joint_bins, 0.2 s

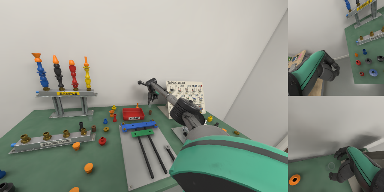R joints 83 62 -58 43 43 -73 55, 551 -714 57, 0 1 -100, 26 -97 -1, 54, tips 15 12 124, 24 81 125, 7 81 125, -10 40 66, -21 40 59. L joints 125 65 -93 112 84 -75 39, 526 223 214, -1 1 -100, -99 17 1, 0, tips 12 -38 123, 19 -48 125, 6 -44 68, -10 -41 60, -22 -40 55. Torso joints 202. Base. Head -50 17. Camera 143 -71 430, 55 -73 -40, -75 -64 14

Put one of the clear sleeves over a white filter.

129 127 127 126 127 128 128 143 128 128 128 128 128 128 128 128 128 128 128 128 128 128 128 128 128 128 127 128 128 128 0 128 128 128 128 128 128 128 128 128 128 128 128 128 128 128 128 128 128 128 128 128
